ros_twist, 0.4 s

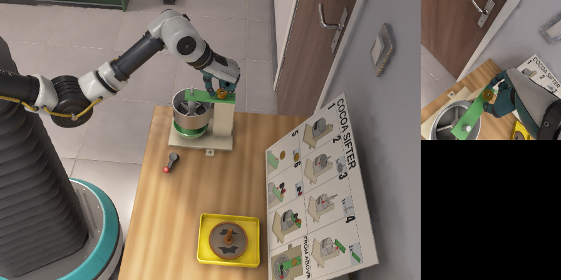R 622 -251 189, 1 0 -100, 97 -26 1, 21, tips 14 22 124, 21 72 125, 7 44 64, -10 42 57, -22 41 52. Base. Camera 244 -880 924, 30 53 -79, 90 -44 4

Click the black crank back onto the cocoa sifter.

twist: {linear: {x: -0.080, y: -0.019, z: 0.042}, angular: {x: 0.13, y: -0.12, z: -0.06}}
gripper: {position: 0.025}
thumb: {thumb_x: 0.001, thumb_y: 0.003, thumb_z: 0.000}
index: {index_x: -0.009, index_y: -0.003, index_z: 0.000}
middle: {middle_x: -0.002, middle_y: -0.001, middle_z: 0.016}
ring: {ring_x: 0.000, ring_y: 0.000, ring_z: 0.009}
little: {little_x: -0.001, little_y: -0.001, little_z: 0.007}
cmd_vel: {linear: {x: 0.000, y: 0.000}, angular: {z: 0.000}}
